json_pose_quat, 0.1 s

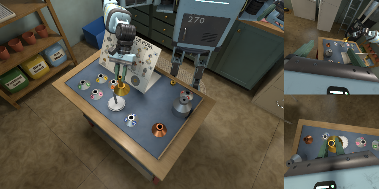R 576 -391 275, 56 -6 -83, -11 -99 0, 22. L 421 184 522, 64 -66 -39, -67 -73 13, 110. Base. Camera 1064 -186 903, -55 -11 -83, -19 98 0
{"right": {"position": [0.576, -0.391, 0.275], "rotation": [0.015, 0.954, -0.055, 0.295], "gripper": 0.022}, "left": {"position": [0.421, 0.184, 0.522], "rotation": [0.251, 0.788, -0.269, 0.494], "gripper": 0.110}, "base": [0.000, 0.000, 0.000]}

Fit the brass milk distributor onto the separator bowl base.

{"right": {"position": [0.578, -0.433, 0.267], "rotation": [0.016, 0.955, -0.055, 0.293], "gripper": 0.000}, "left": {"position": [0.421, 0.184, 0.521], "rotation": [0.251, 0.789, -0.269, 0.493]}}
